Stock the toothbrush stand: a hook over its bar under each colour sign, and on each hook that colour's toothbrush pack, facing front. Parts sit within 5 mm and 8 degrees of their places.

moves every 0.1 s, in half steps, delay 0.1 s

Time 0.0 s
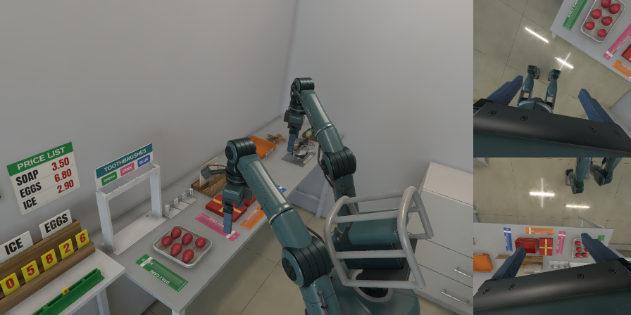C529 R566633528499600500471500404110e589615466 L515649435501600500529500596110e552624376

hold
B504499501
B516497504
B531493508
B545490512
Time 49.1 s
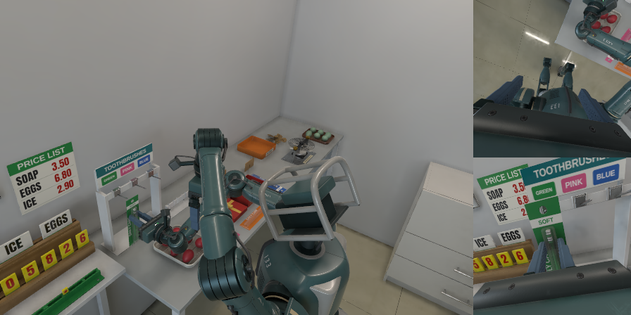C529 R423703494416496554554500584023e515674514 L496639425500600500538500592110e510618359

hold
hold
R497498504499498498500
R492496506
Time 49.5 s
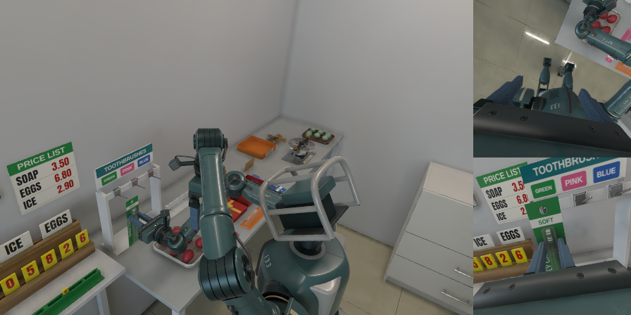C529 R422703494416496554554500584023e515674514 L496639425500600500538500592110e510618359

R486496512
R481500515500498500500e498498496
R475502518
R473502517
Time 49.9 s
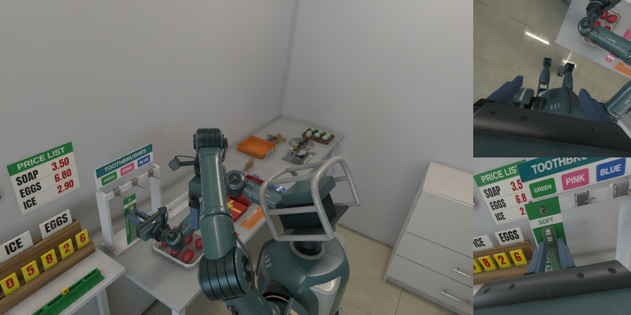C529 R419703496415496553553500585023e515674514 L496639425500600500538500592110e510618359

R473504517
R475504516
R480506513
R485506510
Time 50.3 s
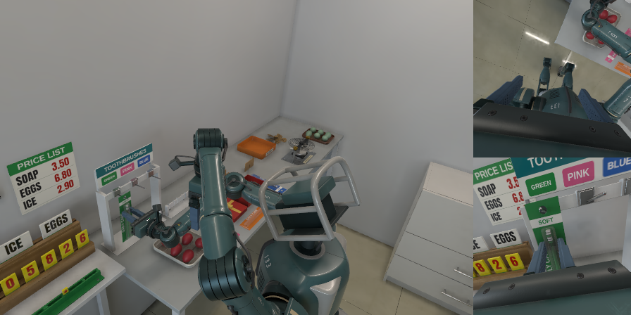C529 R413703500415497553553500585023e514676514 L496639425500600500538500592110e510618360

R491506505
R496504502
R500504500
hold
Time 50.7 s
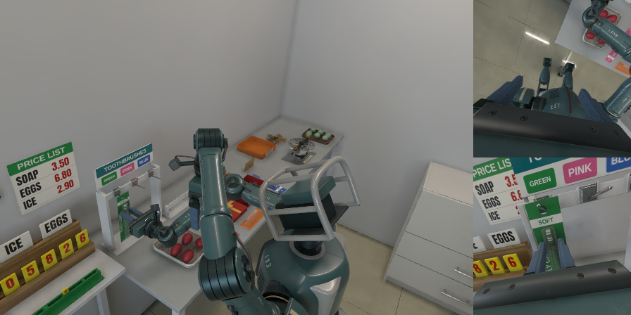C529 R412705501415496553553500585023e514677513 L496639425500600500538500592110e510618360

hold
R500500500500500500517
hold
hold
hold
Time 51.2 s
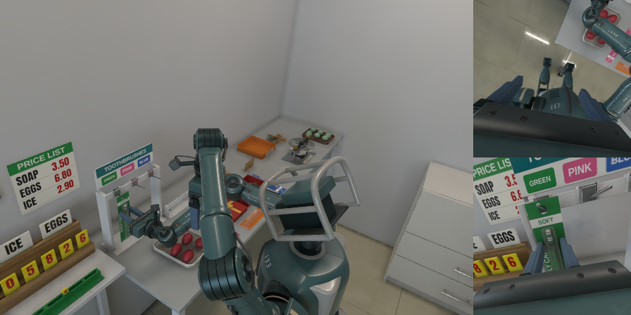C529 R412705501415496553553500585036e514677513 L496639425500600500538500592110e510618360

hold
hold
R512500493
R527500488497500499500
R551498489485500501500
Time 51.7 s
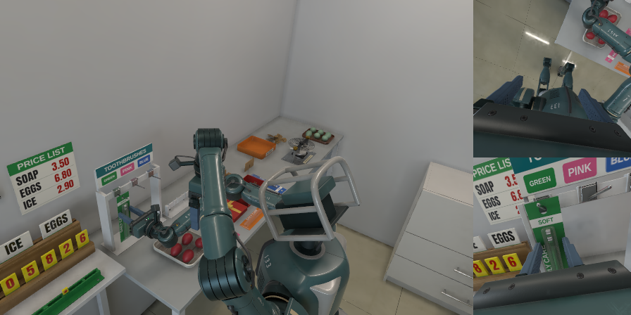C529 R413705500415496553553499585040e514677513 L496639425500600500538500592110e510618360

R569496497470500503504
R580494514455502506500e538484563
R581496529446504506500e550484573
R578498535439508505500
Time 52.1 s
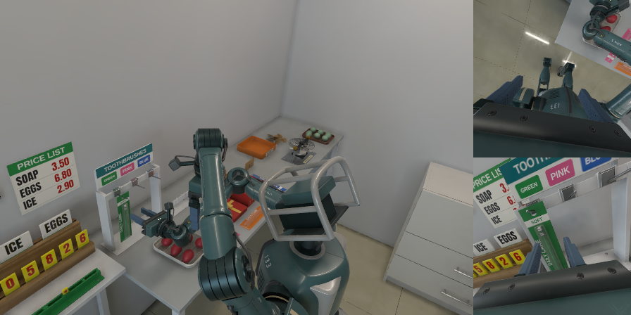C529 R426704500415505553553517583044e519674523 L496639425500600500538500592110e510618360

R572498536437510504500
R566500535437512504500
R564502534438516506500
R561502533439520505500
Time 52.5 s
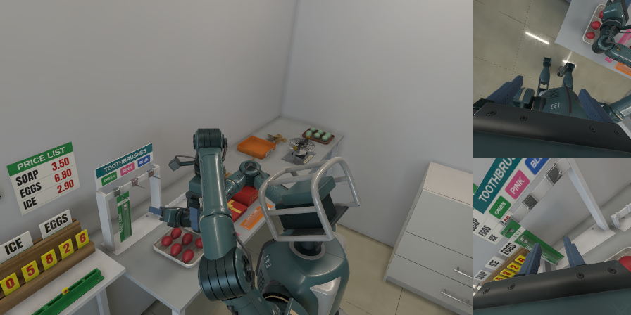C529 R441704507418526551556552564044e531674537 L496639425501600500538500592110e510618360

R558504532441522504500
R555504532442522502500e549510537
R555506530442526502500e551506536
R555504530445528502500
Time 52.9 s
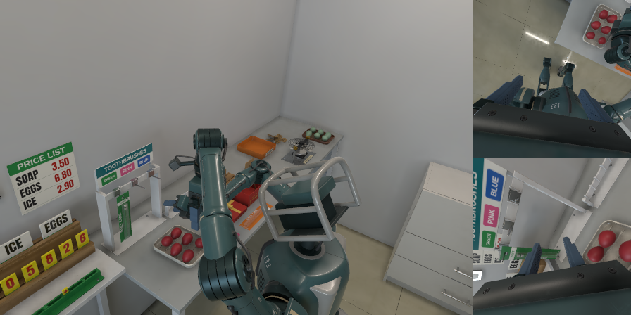C529 R454705513424545547561575527044e542678547 L496639425500600500538500592110e510618360

R554508528446532502500
R555508530445534500500
R554512528447536499500
R554512528449538498500
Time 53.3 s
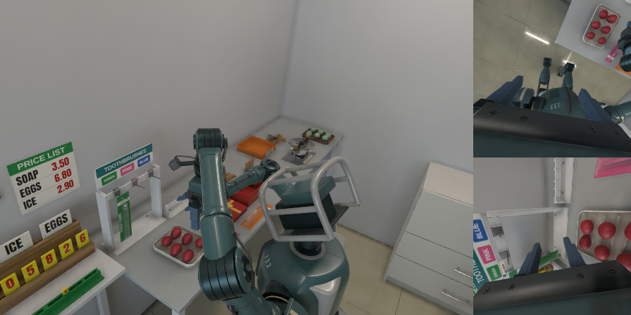C529 R466706519434562542561577481044e552680552 L496639425500600500538500592110e510618360

R554514528452540496500
R554514528454542495500
R553516526456542494500
R553520526458544493500
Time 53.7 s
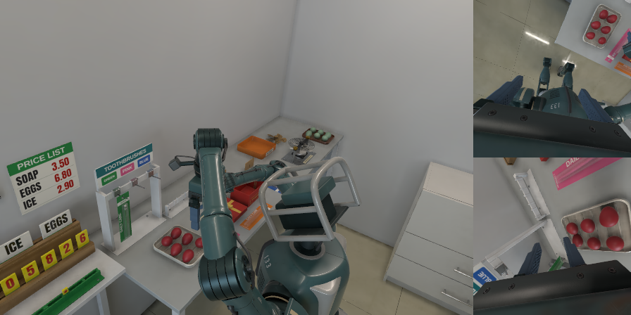C529 R477709525446577534550562439044e561683556 L496639425500600500538500592110e510618360

R554522528460548492500
R554528528461550491500e544504510
R551532527463550490500
R550536525465552489500
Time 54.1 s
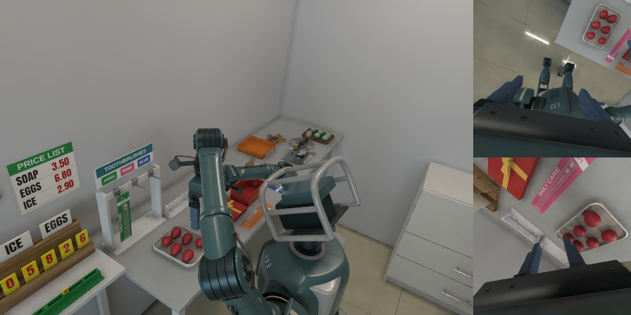C529 R488714531461588525526537411044e570685559 L496639425500600500538500592110e510618360

R549542524467552486500
R547550520471552484500
R544560519473554483500
R538568516475554484500
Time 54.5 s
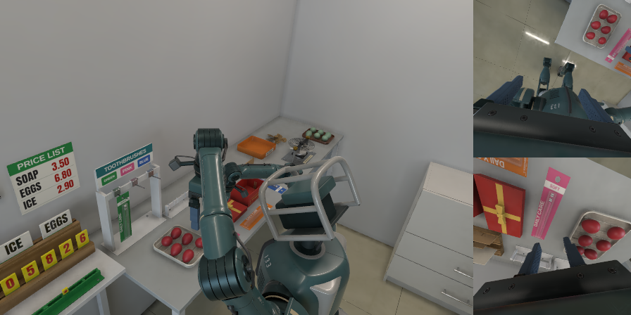C529 R499722536477596515492513401044e577687560 L496639425500600500538500592110e510618359

R530574513479552482500
R523578508482548483500
R516576505484542483500
R510558502491530487500
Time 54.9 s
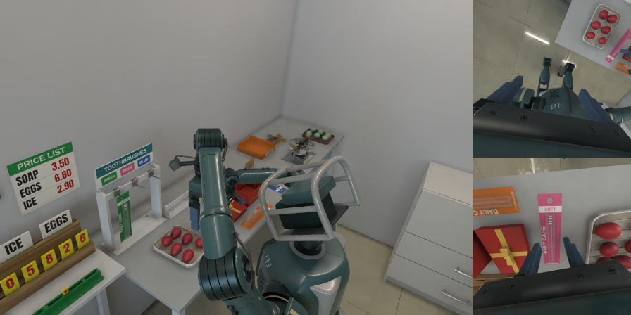C529 R506738539493600504456501410044e580692560 L496639425500600500538500592110e510618359

R504538500496518493500
R502520499498510496500
hold
hold
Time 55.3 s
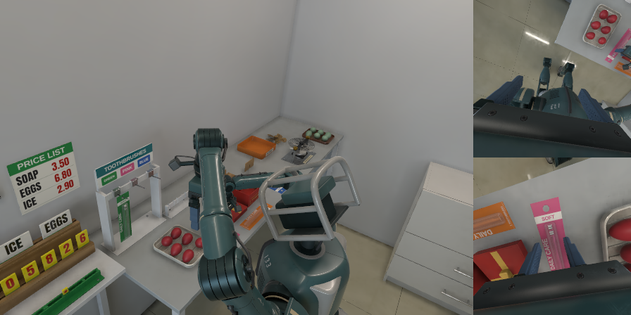C529 R507747539500600500442500419044e579694559 L496639425500600500538500592110e510618359

hold
R499506498501498502490
R497514499
R497522499500500500500e496498500
R497526499
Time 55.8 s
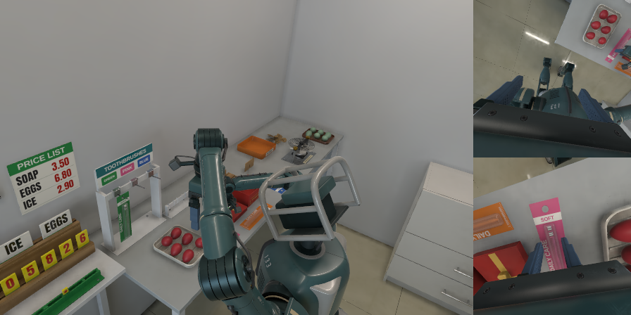C529 R507749539500600500442500418034e579695559 L496639425500600500538500592110e510618359

R499524498
R502518499
R500510500
hold
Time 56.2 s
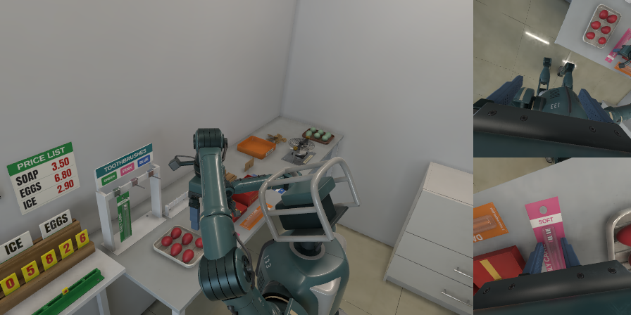C529 R507753538500600500442500419034e579695559 L496639425500600500538500592110e510618360

hold
R500500500500500500487
hold
hold
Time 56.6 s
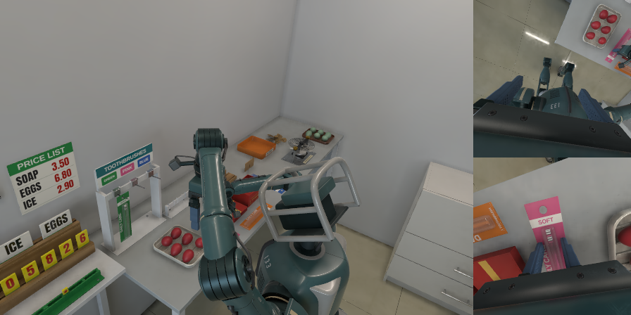C529 R507754538500600500442500419029e579695559 L496639425500600500538500592110e510618360

hold
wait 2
R500490500
R499474498
R494438497
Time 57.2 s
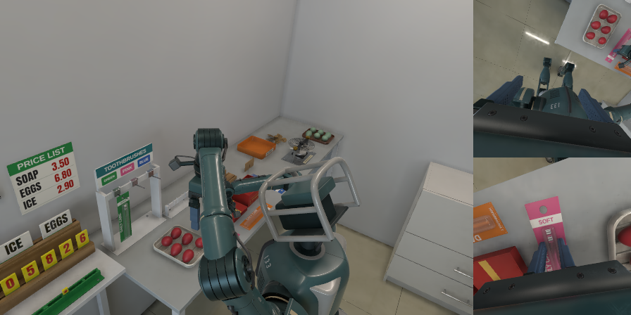C529 R507753538500600500442500419023e579695559 L496639425500600500538500592110e510618360

R486404491
R476390481
R466394475500498500500
R461406473503486505500
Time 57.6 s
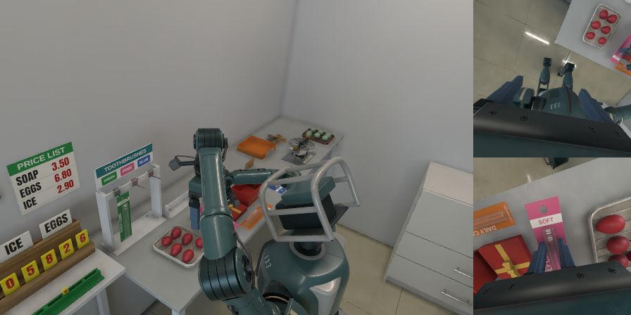C529 R504736536500600500442500419023e575691559 L496639425500600500538500592110e510618360

R460420476508472511500
R462438480516458517500e468474492
R466454484519448519500e481478494
R471464488522442520500e491482496
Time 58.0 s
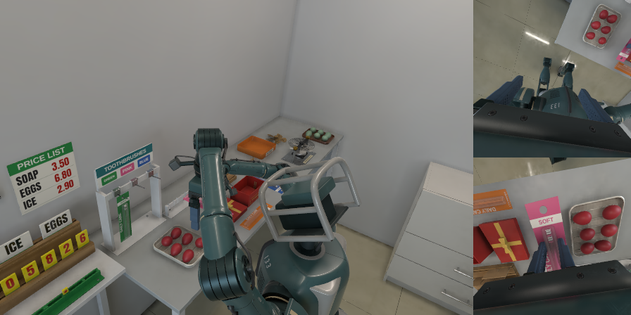C529 R496719531492600505458501409023e566686558 L496639425500600500538500592110e510618360

R472466490526444518500
R474470489529444516500
R474470489531444515500
R475472491533446514500
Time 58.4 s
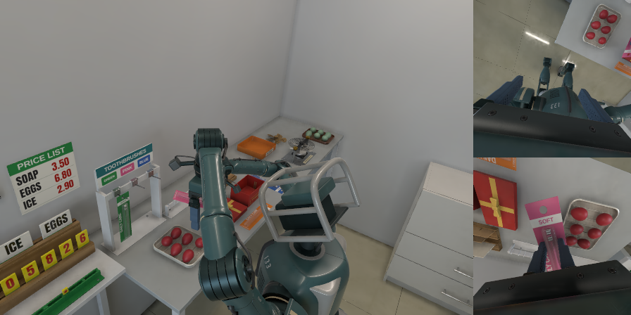C529 R490711529475595516497516401023e564683557 L496639425500600500538500592110e510619360

R475472491534448513500
R475474491537450510500
R476474490539450509500
R476474490542452507500
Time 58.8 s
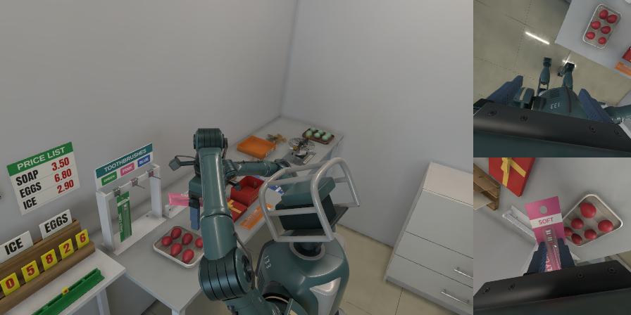C529 R484705527458587526531541414023e563681557 L496639425500600500538500592110e510619360

R477474492545454508500
R475476491546456505500e497484499
R475476491548458504500
R476476490549460503500
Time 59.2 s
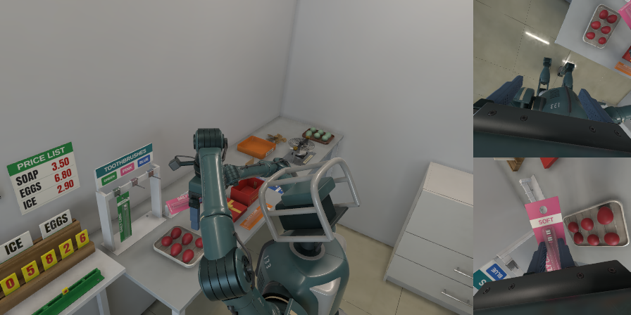C529 R479700525444575535553566446023e562679556 L496639425500600500538500592110e510618360

R478476489551462502500
R476474490555464500500
R476476488555466500500
R474476489556470499500
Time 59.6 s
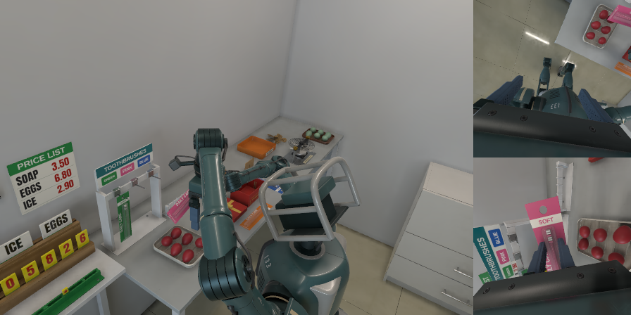C529 R474695523432559543561578491023e560677555 L496639425500600500538500592110e510618360

R474476489558472498500
R475476486560474497500
R475476486559478496500
R473476487559482496500e480476488
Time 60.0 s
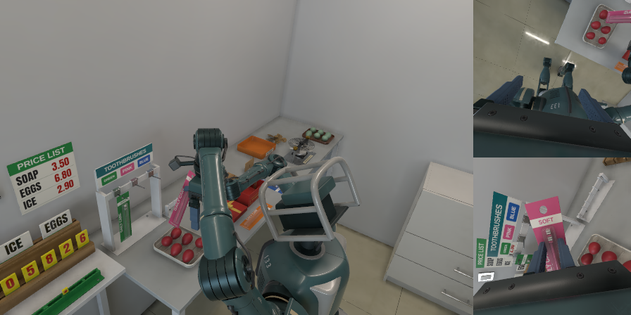C529 R469690520422540549560571536023e556674553 L496639425500600500538500592110e510618360

R470476487562482496500
R468476483563486496500
R466478484563490496500
R463480481563492496500
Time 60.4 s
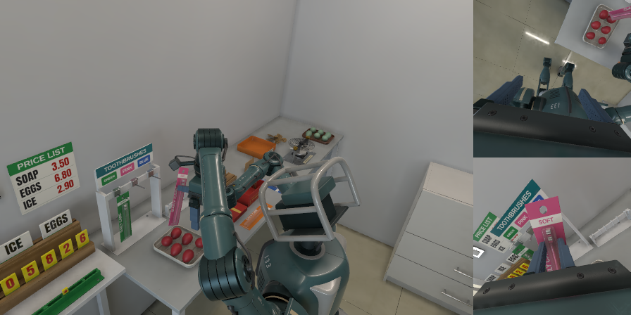C529 R463685517417520552555545570023e551670550 L496639425500600500538500592110e510618360

R457484480562494494500
R444492476552498495500e450478461
R430508476538500495500
R423540480521500498500
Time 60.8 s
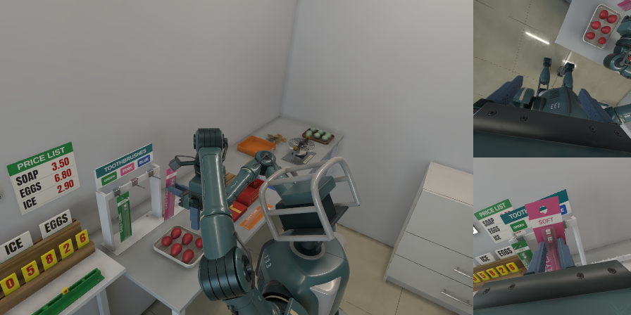C529 R453682513415500553553508584023e542666544 L496639425500600500538500592110e510618360

R426568490
R441582500
R458580507
R475564509
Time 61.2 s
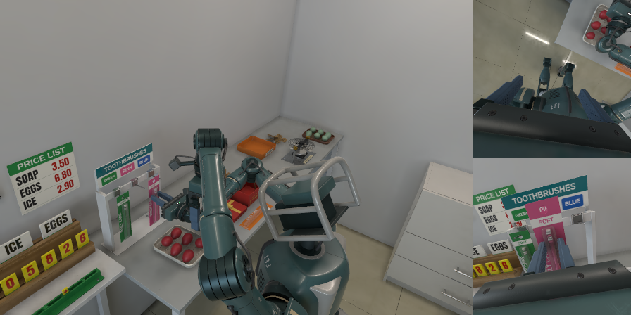C529 R438693511416496553553499585023e530672536 L496639425500600500538500592110e510618360

R486544508
R494522506
hold
hold
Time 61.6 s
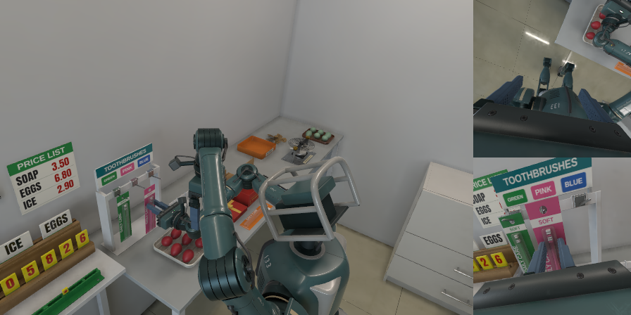C529 R434703512415496553553499585023e528678534 L496639425500600500538500592110e510618360

R496500502
R491502505
R485502510500498500500
R480502513501498502500e499496498
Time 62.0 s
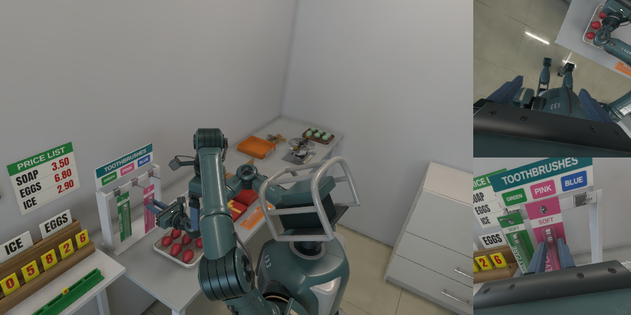C529 R433703513415496553553500585023e528678534 L496639425500600500538500592110e510618360

R475502518
R472504515
R473506517
R475504516
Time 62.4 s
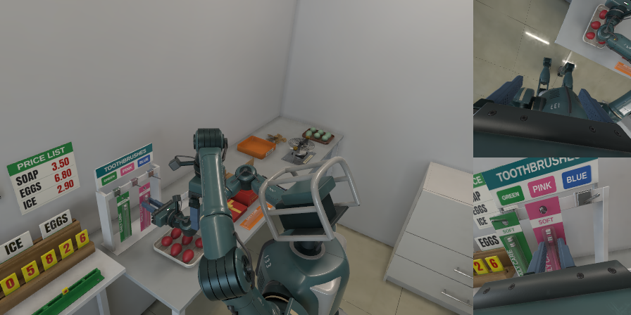C529 R427704516415495553553500585023e527678533 L496639425500600500538500592110e510618360

R480504513
R484506509
R491506505
R496504502
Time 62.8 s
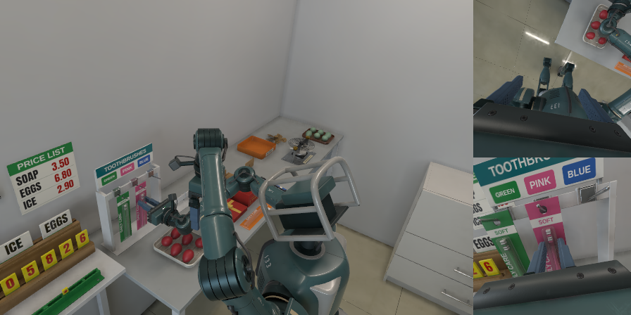C529 R423705519415495553553500585023e526679532 L496639425500600500538500592110e510618360

hold
R500502500
hold
hold
R500502500500500500517
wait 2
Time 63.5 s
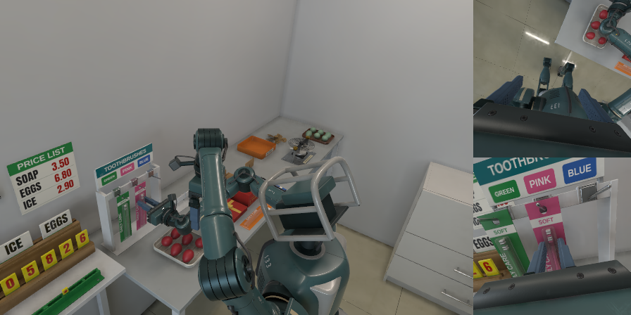C529 R423705519415495552553500585026e525680532 L496639425500600500538500592110e510618360

hold
hold
hold
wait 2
R512500493
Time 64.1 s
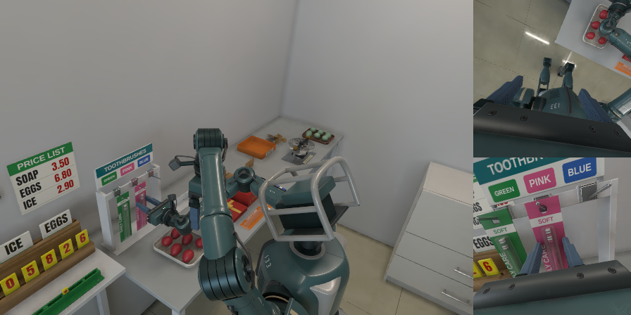C529 R423705519415495552553500585040e525680532 L496639425500600500538500592110e510618360

R527500488497500499500
R547502495487500500500
R559506514473500501504
R564510538455502501500e560496556
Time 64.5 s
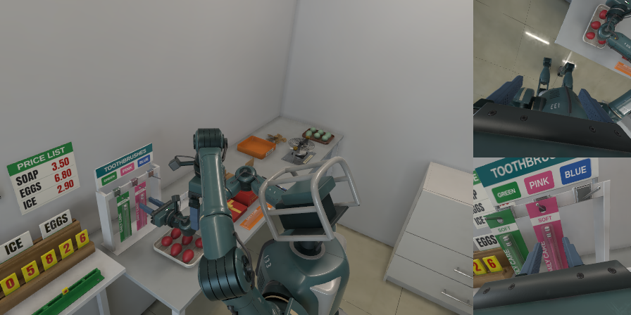C529 R429705517415497552552503585040e528679535 L496639425500600500538500592110e510618360

R560512556445504502500e571500560
R552512563440506503500e572504554
R546514560440508503500
R543512554437512502500
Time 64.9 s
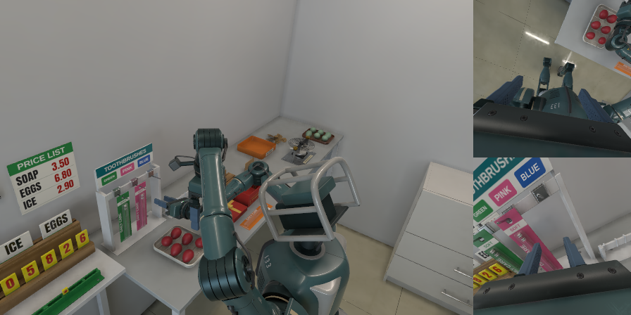C529 R441708527416515552554534577044e542680547 L496639425500600500538500592110e510618360

R542512553439514501500
R539512552441518500500
R536512551441522500500
R534512547444524501500
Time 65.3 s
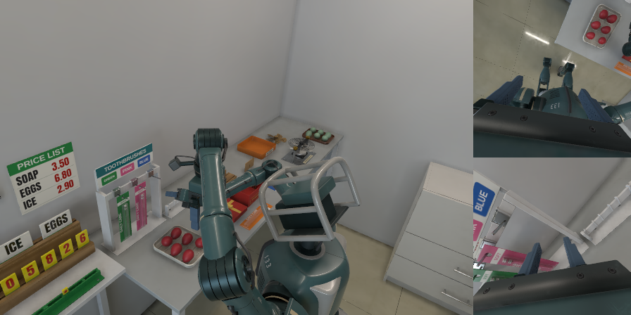C529 R450710539421537549560563549044e555681554 L496639425500600500538500592110e510618360

R536510546445526500500
R536510546444528498500e538496511
R535510545446530497500e532492508
R534510543448534496500
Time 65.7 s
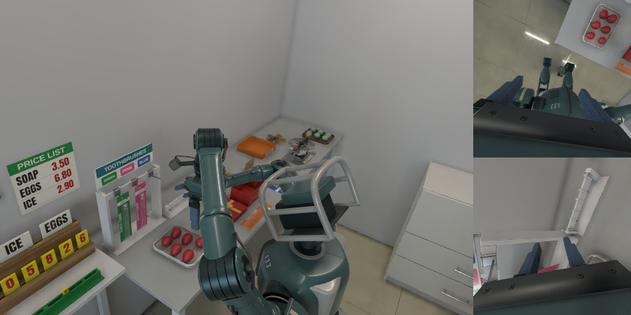C529 R458713549430557543565575507044e564682557 L496639425500600500538500592110e510618359

R535512545450536495500
R535510545452538494500
R535510545452540492500
R535508545455542492500
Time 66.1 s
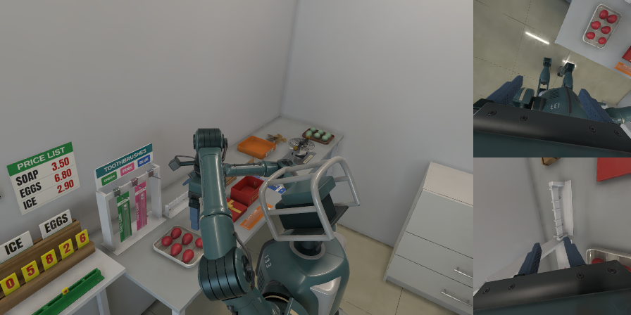C529 R465715558442574536563568463044e569682558 L496639425500600500538500592110e510618360

R536508546459544490500
R538510545459546488500
R538508545461548487500
R539508547466550487500
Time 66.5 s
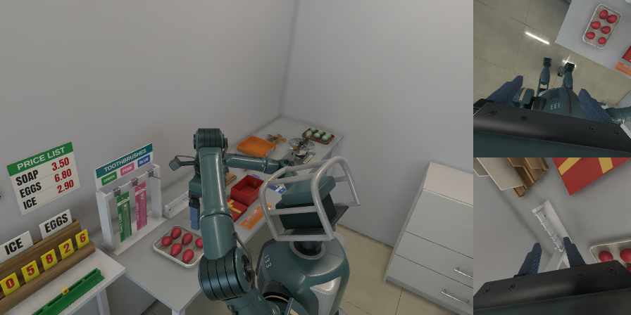C529 R473717567458587526549546426044e570682558 L496639425500600500538500592110e510618360

R540508549467550486500
R541508551468550483500e484488495
R543508554472552481500
R545506558476552481500
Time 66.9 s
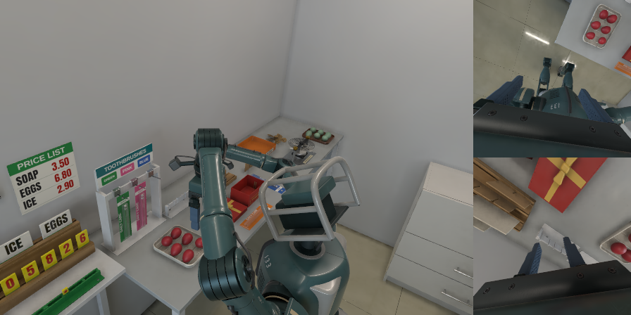C529 R481718578475596515521520404044e568681558 L496639425500600500538500592110e510618360

R546508561478552480500
R546508561482546480500
R543506559485540481500
R534504546491528487500
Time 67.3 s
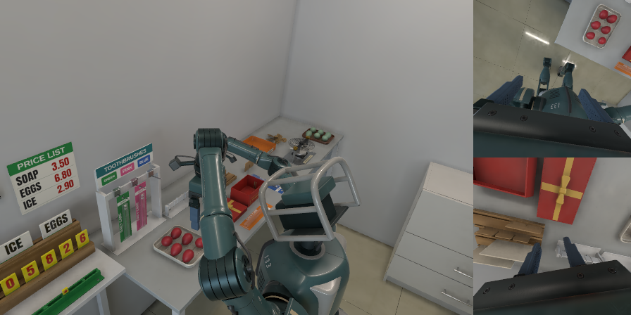C529 R491720590493600504486503401044e561679556 L496639425500600500538500592110e510618360

R521502527496516493500
R509502513
R503500505
hold
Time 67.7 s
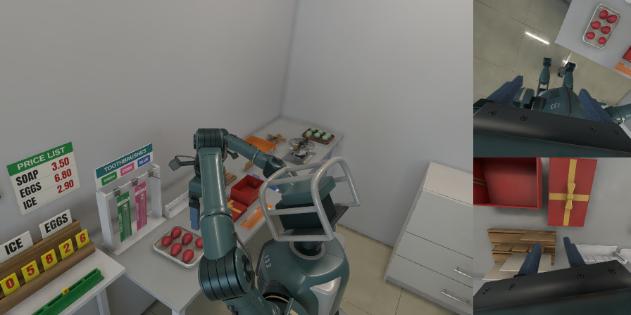C529 R496720597500600500472500404044e557679554 L496639425500600500538500592110e510618360

hold
B500498496
B500493484
B500486466
B499478450
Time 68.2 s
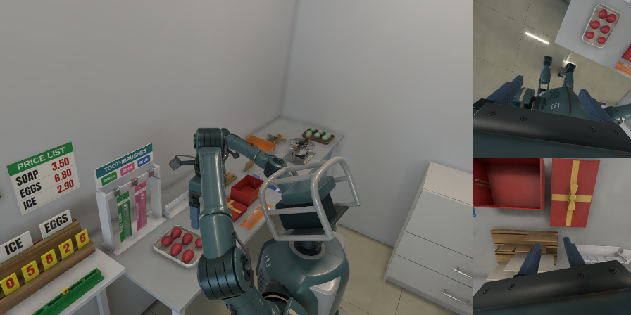C529 R499720599500600500471500404044e559679556 L496639427501600500540500592110e510618362

B499473439
B499470433
B499471433
B498473439
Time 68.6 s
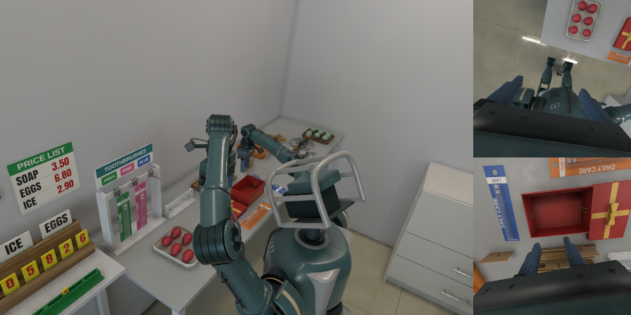C529 R534720619500600500455500411044e586679566 L503639450500600500554500584110e504618383

B499478449
B499484464
R497500499499502498500 B500492482
R496498497
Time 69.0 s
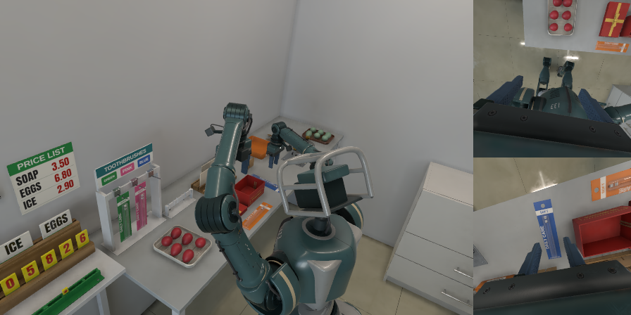C529 R569720632499600500442500419044e612679571 L512639470500600499567500575110e503618403

hold
hold
hold
hold
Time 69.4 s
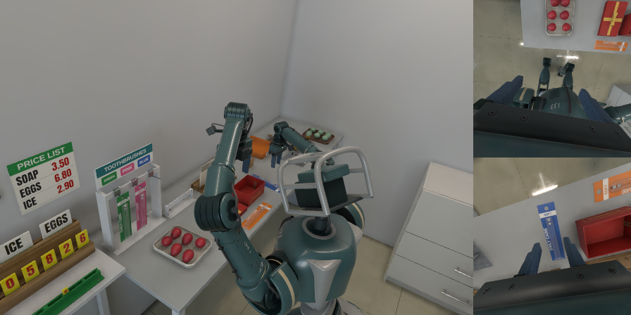C529 R570720632500600500441500420044e612679571 L512639470500600500567500574110e503618404

hold
R499514503
R501532506
R500564509
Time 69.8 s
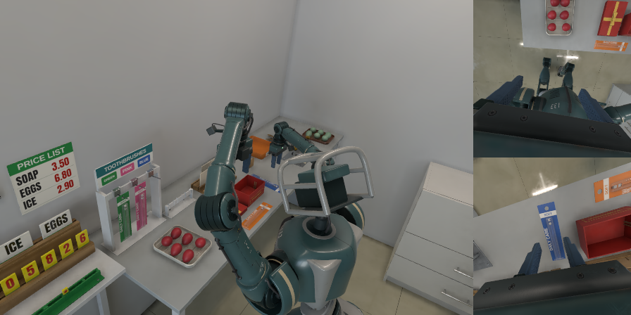C529 R570721632500600500440500420044e612679571 L512639470500600500567500574110e503618404

R500588509
R499596507
R500588504
R499564503
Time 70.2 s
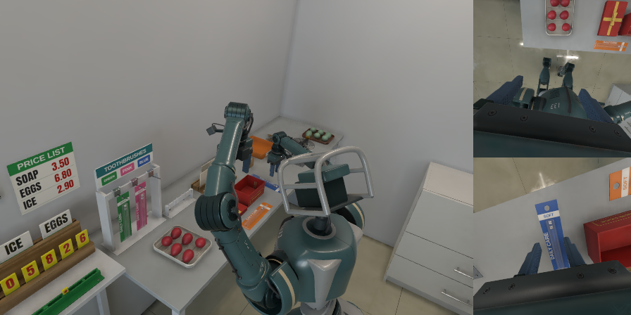C529 R570737634500600500440500420044e612686572 L512639470500600500567500574110e503618404

R501540502
R500516500
hold
hold
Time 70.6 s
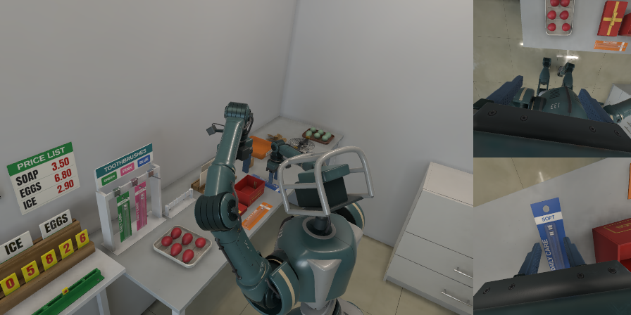C529 R570747634500600500440500420044e612691572 L512639470500600500567500574110e503618404

hold
R500506500500500500490
R497514499
R497524499
R497528499
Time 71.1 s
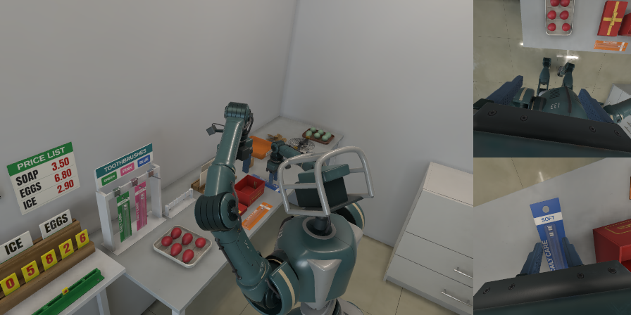C529 R570748634500600500440500420034e612691572 L512639470500600500567500574110e503618404

R499524498
R499516498
R500510500
hold
